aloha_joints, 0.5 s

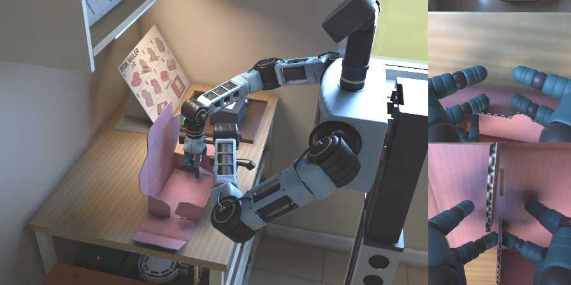R joints 66 29 -82 84 -111 83 145, 500 -113 27, 1 0 -100, -1 100 0, 58, tips 19 -37 131, 19 37 131, -19 7 117, -19 -7 117. L joints 47 17 -71 104 -127 94 166, 373 -26 41, 0 -14 -99, 0 99 -14, 24, tips 18 20 109, 19 -20 109, -19 -19 108, -19 20 109. Torso joints 765. Base. Camera 114 1157 1062, 20 -79 -58, -97 -25 1
[0.826, 0.303, -1.246, 1.818, -2.222, 1.635, 2.902, 0.21, 0.018, 0.020, 0.109, 0.019, -0.020, 0.109, -0.019, -0.019, 0.108, -0.019, 0.020, 0.109, 1.146, 0.506, -1.436, 1.475, -1.939, 1.457, 2.525, 0.52, 0.019, -0.037, 0.131, 0.019, 0.037, 0.131, -0.019, 0.007, 0.117, -0.019, -0.007, 0.117, 0.765, 0.000, 0.000, 0.000]

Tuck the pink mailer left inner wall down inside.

[0.843, 0.291, -1.233, 1.758, -2.207, 1.623, 2.858, 0.22, 0.019, 0.021, 0.110, 0.019, -0.020, 0.109, -0.019, -0.021, 0.110, -0.019, 0.020, 0.110, 1.150, 0.511, -1.433, 1.497, -1.933, 1.470, 2.537, 0.52, 0.019, -0.036, 0.131, 0.019, 0.037, 0.131, -0.019, -0.003, 0.112, -0.019, 0.003, 0.111, 0.765, 0.000, 0.000, 0.000]
